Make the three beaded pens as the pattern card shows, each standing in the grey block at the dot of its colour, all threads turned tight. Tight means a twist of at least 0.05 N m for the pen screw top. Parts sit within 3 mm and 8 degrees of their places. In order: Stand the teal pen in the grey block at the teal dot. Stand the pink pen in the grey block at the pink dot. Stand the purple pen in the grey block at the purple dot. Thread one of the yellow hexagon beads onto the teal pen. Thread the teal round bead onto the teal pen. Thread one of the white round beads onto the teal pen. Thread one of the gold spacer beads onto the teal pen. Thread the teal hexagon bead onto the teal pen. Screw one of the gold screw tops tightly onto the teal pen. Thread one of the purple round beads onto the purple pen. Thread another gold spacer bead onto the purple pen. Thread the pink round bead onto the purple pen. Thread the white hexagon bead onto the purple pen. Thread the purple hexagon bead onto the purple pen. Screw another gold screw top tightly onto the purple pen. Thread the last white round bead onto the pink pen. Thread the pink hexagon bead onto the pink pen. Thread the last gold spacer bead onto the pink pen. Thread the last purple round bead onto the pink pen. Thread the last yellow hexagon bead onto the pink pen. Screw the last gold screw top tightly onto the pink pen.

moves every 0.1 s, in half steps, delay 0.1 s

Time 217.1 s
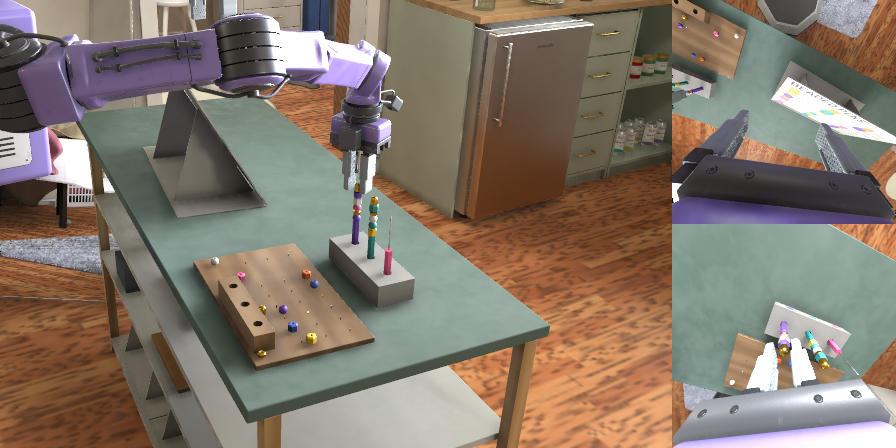C527 R515644569500600500586500449022e468565494 L444584621500600501436500577094e354520604

hold
R471508498496542503478
R469510498496590503500
R469508498496630503500e490510568
R469508496496646501500e492512568
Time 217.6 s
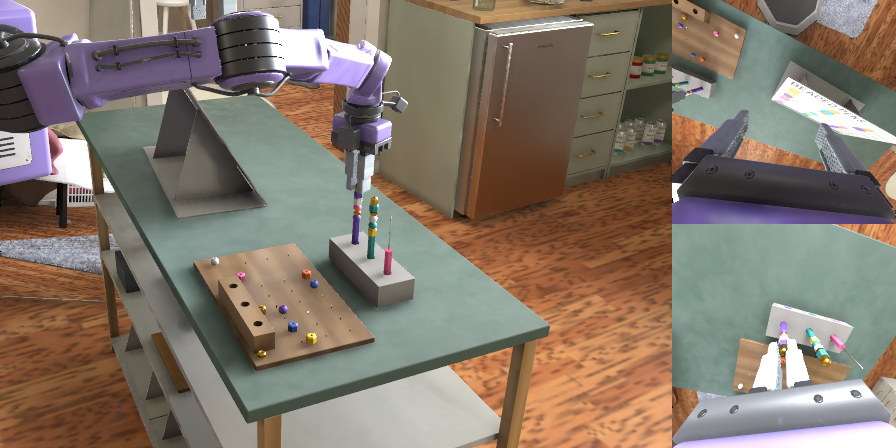C527 R515644569500600500574500433012e468564495 L444584620500600501436500577094e354520604

R471510494496650501500
R469510494496652503500
R469510494494652503500
R471510494494654503500
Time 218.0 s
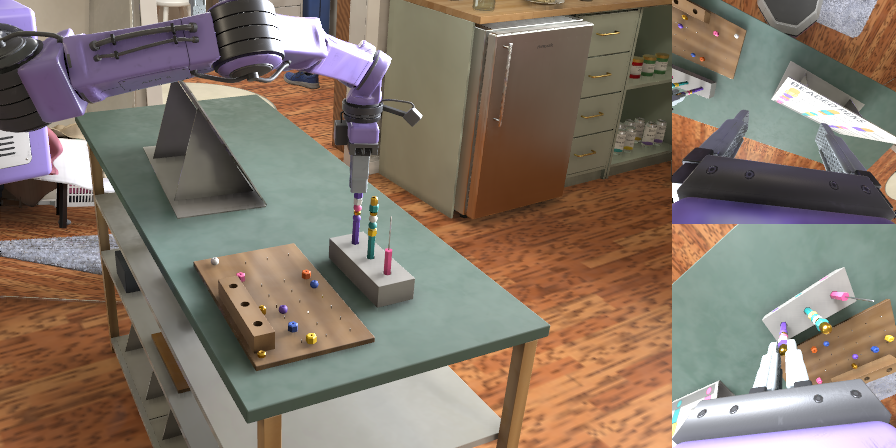C527 R515644569500600500499500400012e467560496 L444584621500600501436500577094e354520604

R471512494494654503500e486516571
R471512492494654501500e488520568
R468512490494654501500
R468512490494654503500
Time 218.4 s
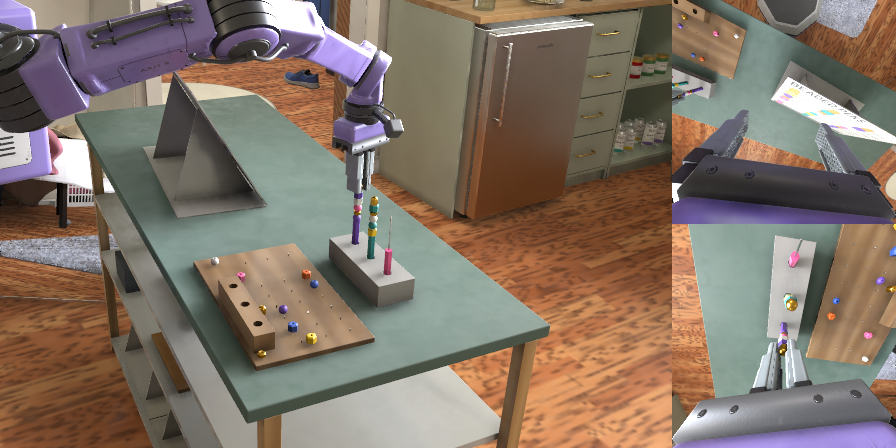C527 R515644569500600500422500437012e465556500 L444584621500600501436500577094e354520604

R470514488494654503500
R470514490494654503500
R470514488494654503500e488528568
R470514488492654503500e489536566
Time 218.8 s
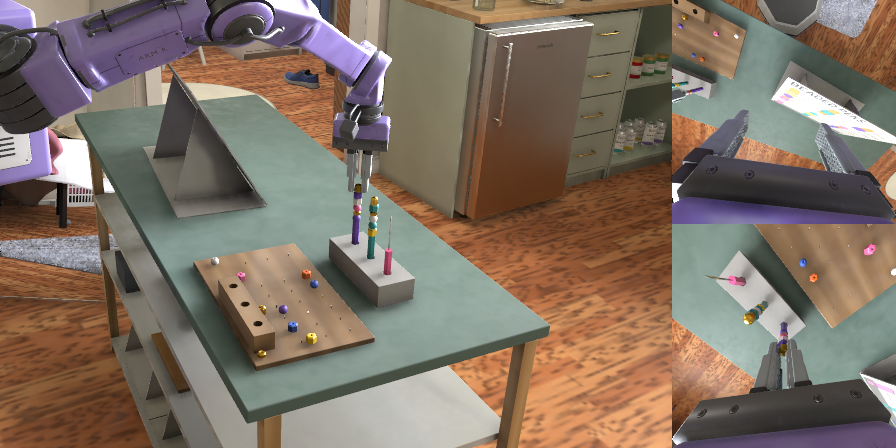C527 R515644569500600500402500520012e462551505 L444584620500600501436499577094e354520604

R470516486494654503500
R470516486494656503500
R469516484494656503500
R469516484495656505500
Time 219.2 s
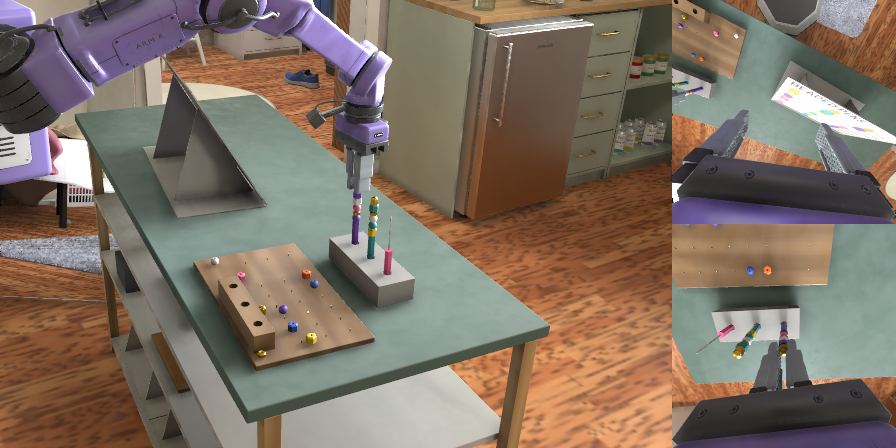C527 R515644569500600500452500588012e459547509 L444584620500600501436499577094e354520604

R469516484493656505500e493548562
R471518484493658505500
R471518484492658503500
R473518482492658503500
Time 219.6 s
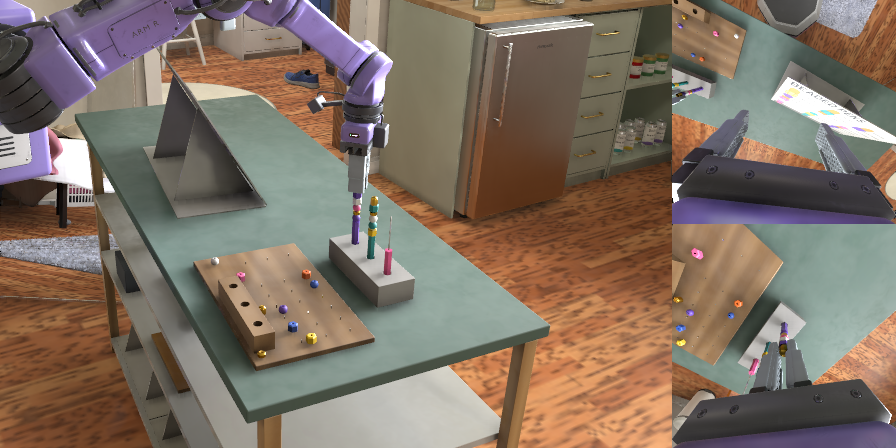C527 R515644569499600500537500593012e455545515 L444584621500600501436500577094e354520604

R471518482492658503500
R473518482494656503500
R473518482494646503500e502558544
R473518480495634505500
